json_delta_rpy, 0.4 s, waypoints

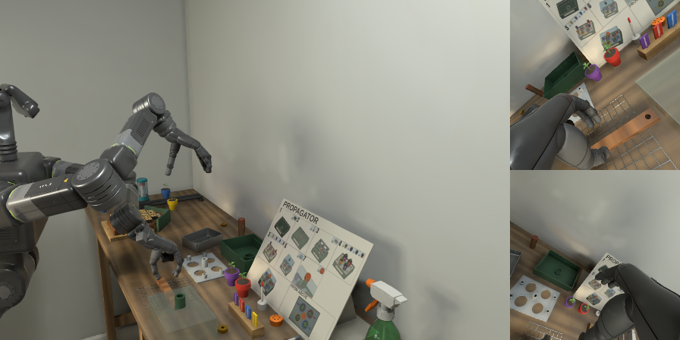R 526 -144 382, 0 0 -100, 100 9 0, 96, tips 15 -12 123, 21 106 124, 4 106 125, -13 107 122, -28 104 102. L 440 -187 70, 0 1 -100, -98 -19 0, 38, tips 15 -20 125, 24 -74 126, 6 -73 126, -10 -40 66, -21 -39 60. Base. Camera 364 -1448 713, 27 93 -25, 96 -28 -1

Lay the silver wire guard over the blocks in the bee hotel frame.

{"right": {"position": {"x": -0.2, "y": 1.3, "z": -0.4}, "rotation": {"roll": -0.1, "pitch": 0.0, "yaw": 0.0}, "thumb": {"thumb_x": 0.0, "thumb_y": 0.1, "thumb_z": 0.0}}, "left": {"position": {"x": 0.3, "y": 1.1, "z": -36.3}, "grip": 0.39, "thumb": {"thumb_x": -0.1, "thumb_y": 0.0, "thumb_z": 0.0}, "index": {"index_x": 0.0, "index_y": -0.2, "index_z": -0.2}, "middle": {"middle_x": 0.0, "middle_y": -0.2, "middle_z": -0.2}, "ring": {"ring_x": 0.0, "ring_y": -0.1, "ring_z": 0.3}, "little": {"little_x": 0.6, "little_y": 0.7, "little_z": 0.3}}, "base": {"forward": -0.1, "left": 0.0, "turn_left": 0.0}}
